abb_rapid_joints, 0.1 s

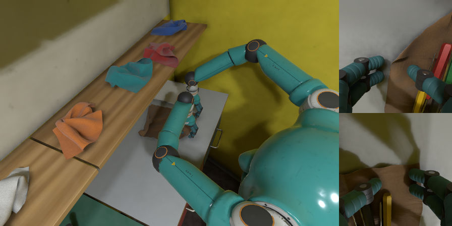R joints 111 51 -116 77 115 -58 -159, 566 -218 837, -1 1 -100, -96 -29 0, 36, tips 0 -27 146, 12 25 147, -12 26 147. L joints 90 13 -64 67 -109 91 86, 499 -87 842, 2 -3 -100, 96 29 1, 30, tips 0 24 146, 12 -23 146, -12 -23 147. Torso joints 452. Base. Camera 84 419 1659, 51 -49 -71, -74 -66 -7
T_ROB_R: MoveAbsJ [110.9,51.4,-116.2,77.4,115.0,-57.6,-158.7], vmax, fine, tool0;
T_ROB_R: g_MoveTo 35.7;
T_ROB_R: Set_thumb [0.0,-27.1,145.5];
T_ROB_R: Set_index [11.5,25.5,146.6];
T_ROB_R: Set_middle [-11.5,25.9,146.9];
T_ROB_L: MoveAbsJ [90.4,13.4,-64.0,67.0,-109.3,90.6,86.2], vmax, fine, tool0;
T_ROB_L: g_MoveTo 29.5;
T_ROB_L: Set_thumb [0.0,24.1,145.7];
T_ROB_L: Set_index [11.5,-22.5,146.3];
T_ROB_L: Set_middle [-11.5,-22.6,146.6];
Set_torso [451.9];
Set_base [0.0,0.0,0.0];

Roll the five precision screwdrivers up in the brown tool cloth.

T_ROB_R: MoveAbsJ [110.8,51.4,-116.2,77.5,114.9,-57.2,-158.6], vmax, fine, tool0;
T_ROB_R: g_MoveTo 36.2;
T_ROB_R: Set_thumb [0.0,-27.2,145.5];
T_ROB_R: Set_index [11.5,25.8,147.0];
T_ROB_R: Set_middle [-11.5,25.9,145.9];
T_ROB_L: MoveAbsJ [90.3,13.5,-64.1,67.0,-109.4,90.4,86.2], vmax, fine, tool0;
T_ROB_L: g_MoveTo 29.2;
T_ROB_L: Set_thumb [0.0,23.3,145.6];
T_ROB_L: Set_index [11.5,-21.8,146.2];
T_ROB_L: Set_middle [-11.5,-21.8,146.5];
